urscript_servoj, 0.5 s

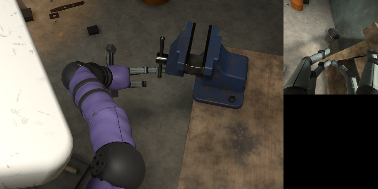R joints -76 59 50 74 -101 66 150, 56 741 796, 47 61 -64, 85 -14 50, 87, tips 18 -9 147, 18 95 136, -18 8 147, -18 -8 147. Torso joints 341. Camera 219 19 1740, -12 57 -81, 98 22 1
servoj([-1.3222, 1.0341, 0.8734, 1.2885, -1.7614, 1.1491, 2.6098])
rq_move(79)
set_thumb([0.018, -0.009, 0.147])
set_index([0.018, 0.095, 0.136])
set_middle([-0.018, 0.008, 0.147])
set_ring([-0.018, -0.008, 0.147])
set_torso([0.341])

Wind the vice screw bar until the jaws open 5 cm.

servoj([-1.3188, 1.0326, 0.8758, 1.2931, -1.7585, 1.1475, 2.6169])
rq_move(52)
set_thumb([0.018, -0.008, 0.146])
set_index([0.018, 0.108, 0.123])
